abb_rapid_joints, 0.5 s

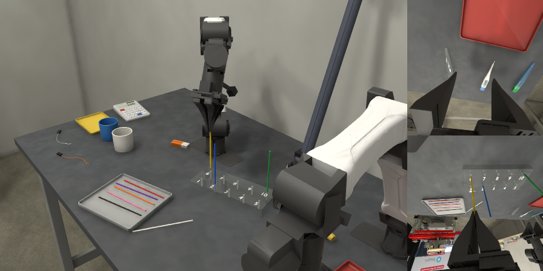R joints 48 -39 120 71 100 19, 181 -190 170, 43 21 -88, -44 90 0, 3. L joints 0 28 73 82 89 -3, 399 296 109, -5 -1 -100, 5 100 -2, 75. Camera 822 521 655, -58 -67 -47, -75 66 -2
T_ROB_R: MoveAbsJ [47.8,-38.6,120.1,71.5,100.1,19.2], vmax, fine, tool0;
T_ROB_R: g_MoveTo 2.7;
T_ROB_L: MoveAbsJ [0.5,27.7,73.3,81.8,89.1,-2.5], vmax, fine, tool0;
T_ROB_L: g_MoveTo 75.0;

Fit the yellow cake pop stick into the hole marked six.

T_ROB_R: MoveAbsJ [47.9,-39.4,123.0,69.3,100.1,19.3], vmax, fine, tool0;
T_ROB_R: g_MoveTo 0.0;
